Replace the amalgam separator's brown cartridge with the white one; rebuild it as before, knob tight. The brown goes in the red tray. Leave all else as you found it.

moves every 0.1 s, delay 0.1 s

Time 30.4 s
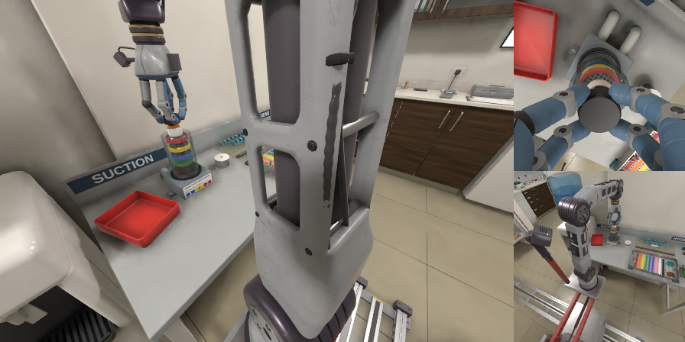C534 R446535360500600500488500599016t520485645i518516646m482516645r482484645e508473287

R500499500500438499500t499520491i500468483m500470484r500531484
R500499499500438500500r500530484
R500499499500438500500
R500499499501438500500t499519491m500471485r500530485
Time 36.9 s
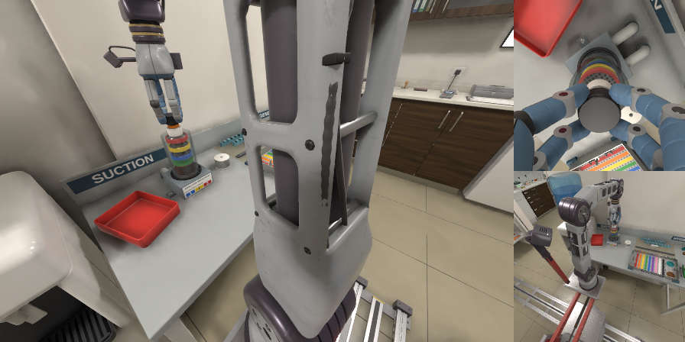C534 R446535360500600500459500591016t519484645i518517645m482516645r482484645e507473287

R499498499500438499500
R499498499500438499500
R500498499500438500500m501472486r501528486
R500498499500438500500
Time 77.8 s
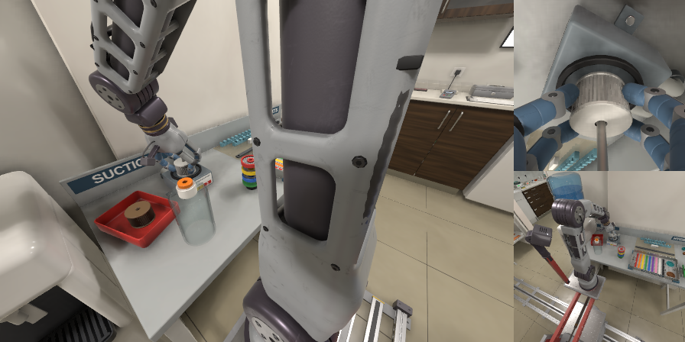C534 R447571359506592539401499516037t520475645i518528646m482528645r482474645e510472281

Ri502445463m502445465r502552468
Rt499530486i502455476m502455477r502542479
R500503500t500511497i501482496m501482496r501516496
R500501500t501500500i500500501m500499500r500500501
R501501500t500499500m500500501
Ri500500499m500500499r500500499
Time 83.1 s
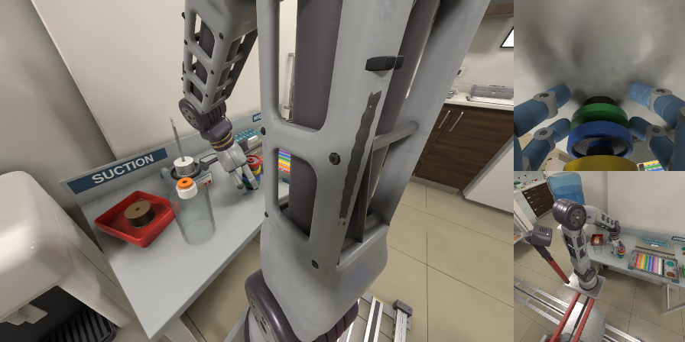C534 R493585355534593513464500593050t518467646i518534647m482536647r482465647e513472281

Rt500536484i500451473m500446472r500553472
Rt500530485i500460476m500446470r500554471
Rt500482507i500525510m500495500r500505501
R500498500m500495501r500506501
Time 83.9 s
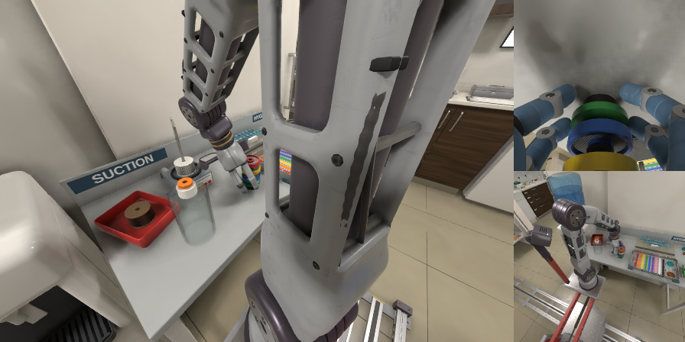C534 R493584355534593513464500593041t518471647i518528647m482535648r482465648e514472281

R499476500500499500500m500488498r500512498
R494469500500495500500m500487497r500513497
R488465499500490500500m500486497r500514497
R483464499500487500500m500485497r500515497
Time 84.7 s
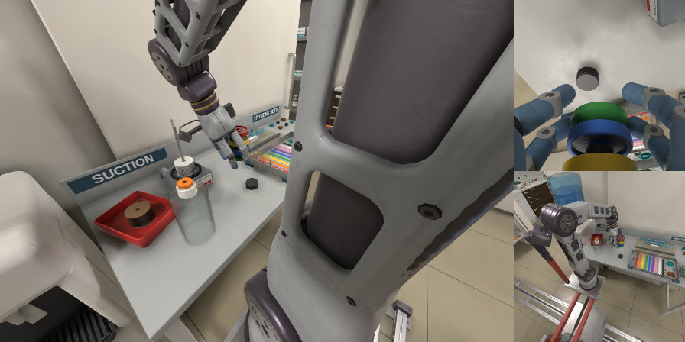C534 R485560355529593521443500582042t518471647i518529647m482534647r482466648e521472271

R480464500500484500500m500481495
R480464500500484500500m500480495r500520495
R481464499500484500500m500479494r500521494
R480464499500484500500m500478494r500522494
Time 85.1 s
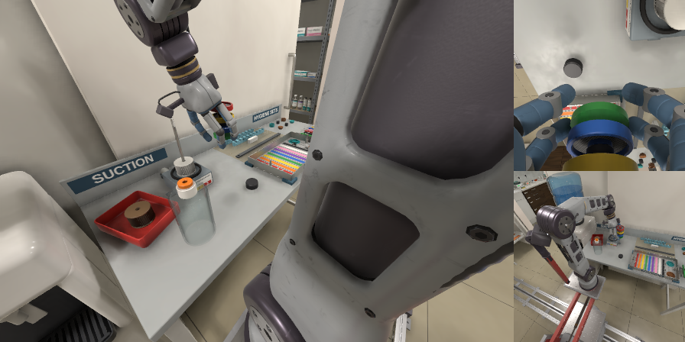C534 R475543355523593527423500564042t518471647i518529647m482534647r482466647e524472268

R480464500500484500500r500523494
R479467500500484500500m500477494r500523494
R477473500500484500500m500476493r500524493
R471483500500484500500m500475493r500525493
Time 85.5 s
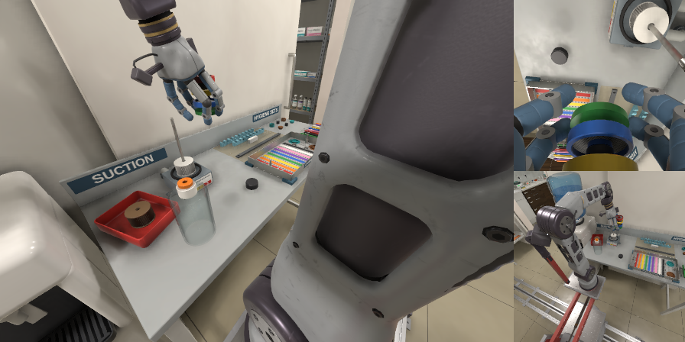C534 R467530356517593531412500547042t518471647i518529647m482534647r482466647e524472269

R466493500500484500500m500474493r500526493
R465501500500485500500r500526493
R468503500500487500500m500473492r500527492
R476504500500491500500m500472492r500528492
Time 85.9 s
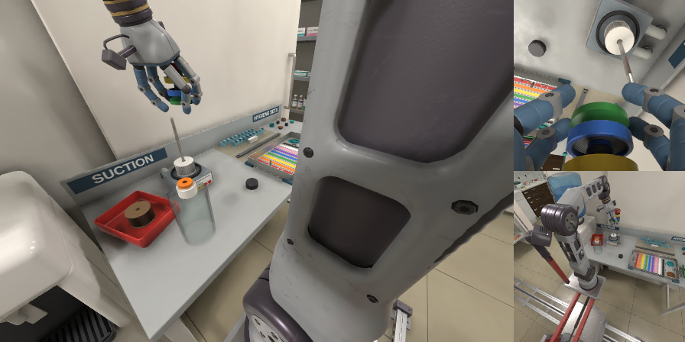C534 R452526355509594534403500524042t518471647i518529647m482534647r482466647e519472274

R484502500501494501500r500529491
R492501500500496501500m500471491
R497500500500498500500m500470491r500530491
R500500500m500469490r500531490
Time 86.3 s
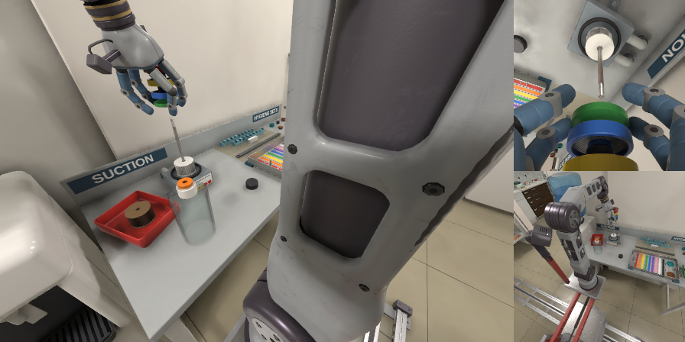C534 R446527355506593535401500516042t518471647i518529647m482533647r482467647e518472275

hold
Rm500468490r500532490
Rm500467489r500533489
hold
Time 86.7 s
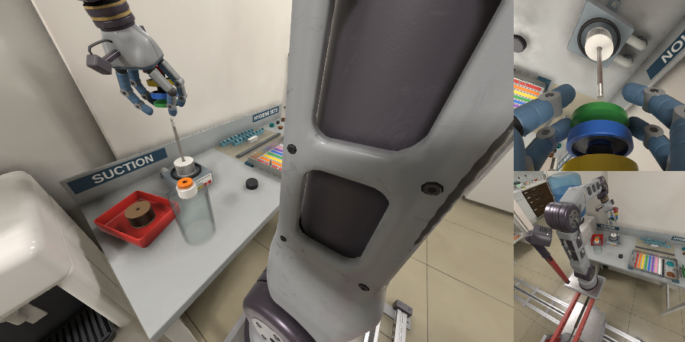C534 R446527355506593535401500516042t518471647i518529647m482533647r482467647e518472275

R500502500m500466489r500534489
R500507501m500465488r500535488
R499511502m500464488
R499513502500500499500r500536487
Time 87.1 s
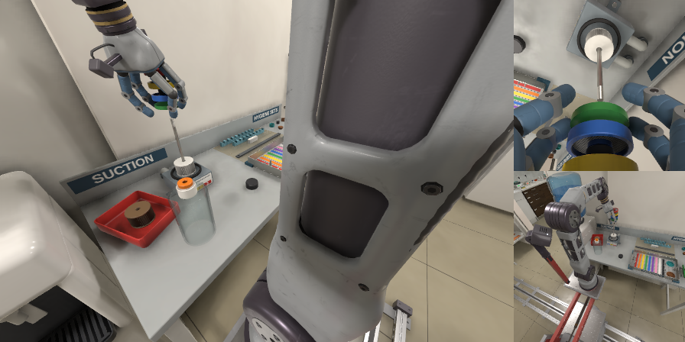C534 R446529356506593535401500516042t518471647i518529647m482533647r482467647e517472275

R500513501m500463487r500537487
R500512500
R500508500m500462486r500538486
R500506500m500461486r500539486
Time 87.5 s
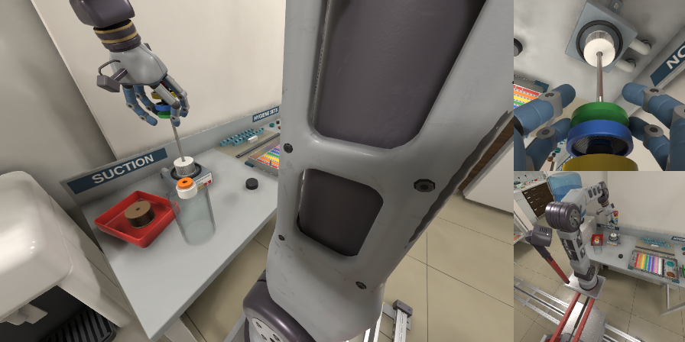C534 R446534356507593535401501516042t518471647i518529647m482533647r482467647e517472276

R500503500
R500502500m500460485r500540485
hold
R500501500
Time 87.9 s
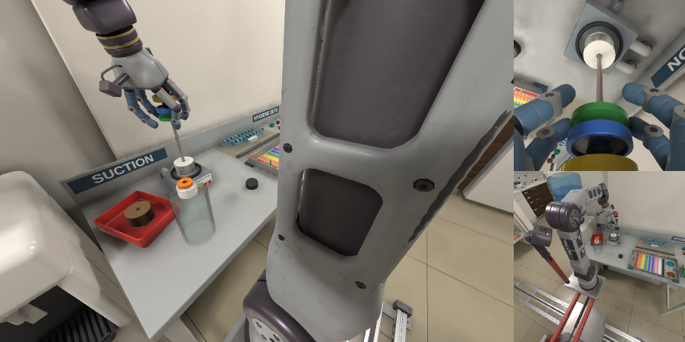C534 R446536356506593535401501516042t518471647i518529647m482533647r482467647e517472276

R500501500m500460484r500541484
hold
R500501500
R500502500
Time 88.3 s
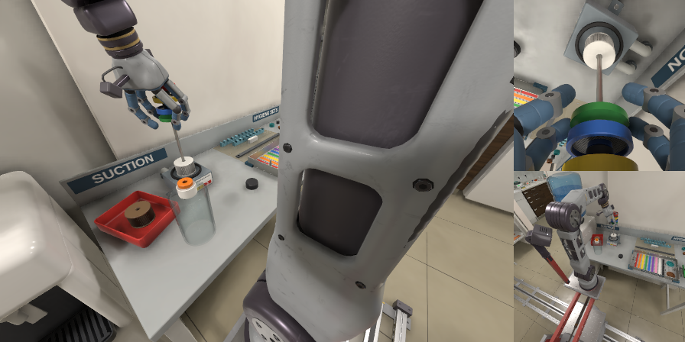C534 R446536356506593535401501516042t518471647i518529647m482533647r482467647e517472276

R500503500
R500503500
R500503500
hold
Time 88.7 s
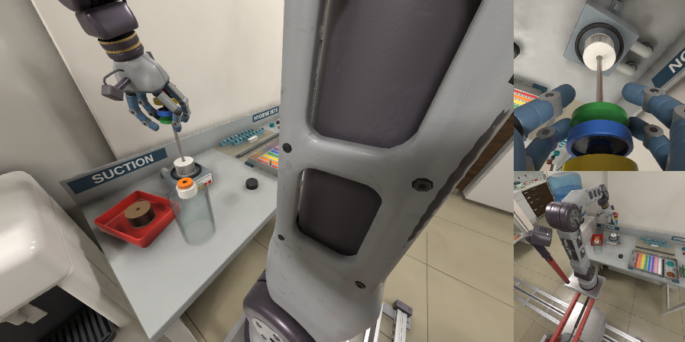C534 R446537356507593535401501516042t518471647i518529647m482533647r482467647e517472276

hold
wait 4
R500499499
hold
hold
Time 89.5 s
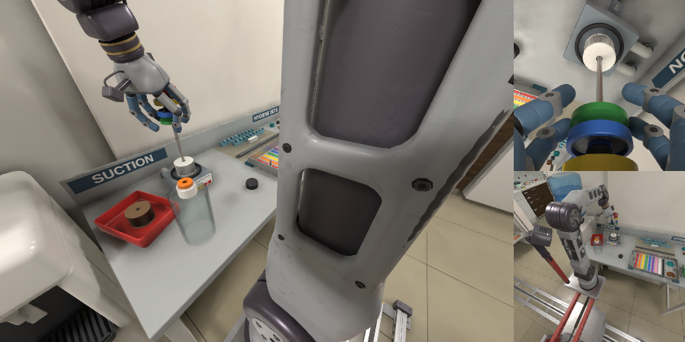C534 R446537356507593535401501516042t518471647i518529647m482533647r482467647e517472276

hold
hold
R500502500
R500505500
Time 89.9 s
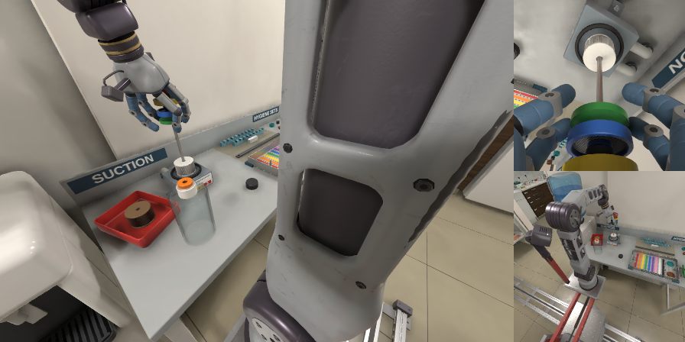C534 R446537356506593535401501516042t518471647i518529647m482533647r482467647e517472276

R500506500
R500506500
R500506500
R500506500
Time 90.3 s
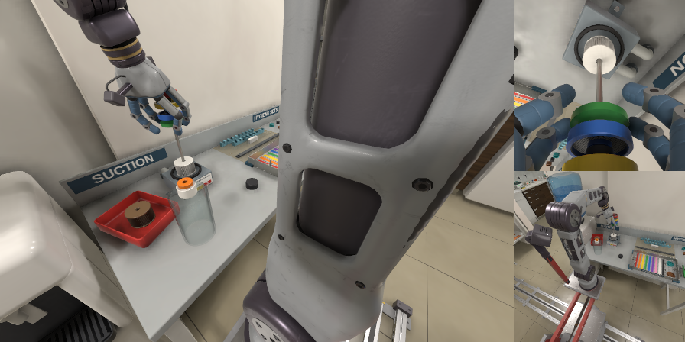C534 R446540356506593535401501516042t518471647i518529647m482533647r482467647e516472276

R500505500
R500505500
R500506500
R500506500
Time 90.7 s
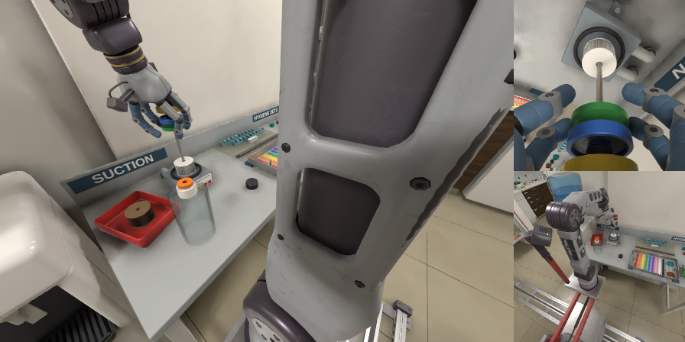C534 R446542356506593535401501516042t518471647i518529647m482533647r482467647e516472276

R500506500
R500506500
R500506500
R500505500
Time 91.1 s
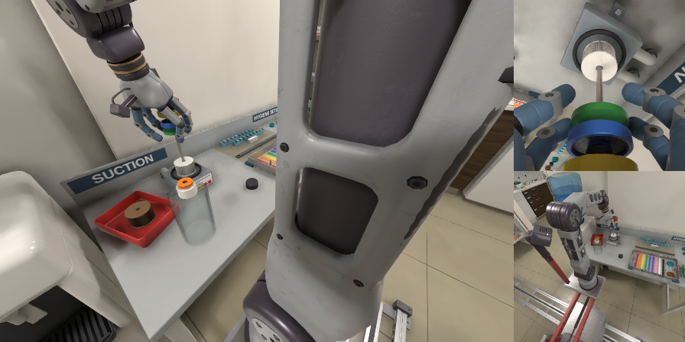C534 R446545356506593535401501515042t518471647i518529647m482533647r482467647e516472276

R500505500
R500506499
R501506499
R501505500
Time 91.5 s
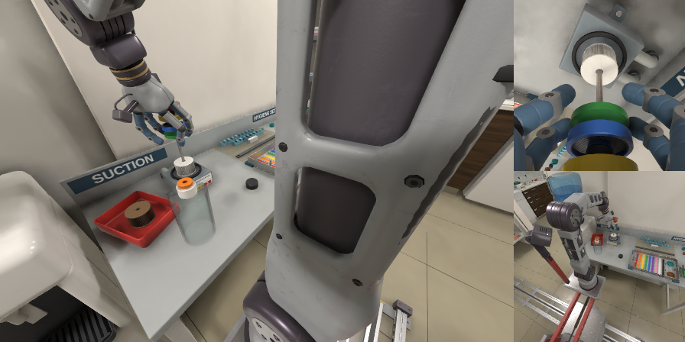C534 R446548356507593535401501516042t518471647i518529647m482533647r482467647e516472277

R500505500
R500506500
R500506500
R500506500
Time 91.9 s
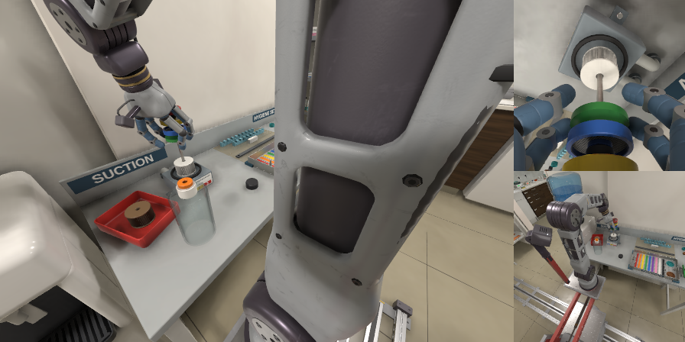C534 R446550356507593535401501516042t518471647i518529647m482533647r482467647e516472277

R500506500
R500505500
R500505500
R500506500
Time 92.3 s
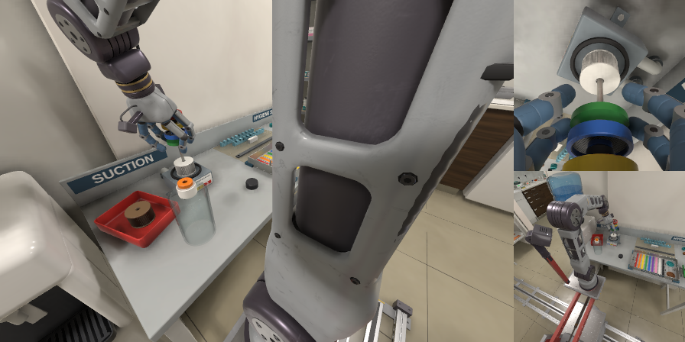C534 R446552356507593535401501516042t518471647i518529647m482533647r482467647e515472277

R500508500
R500510500
R500513499
R500516500
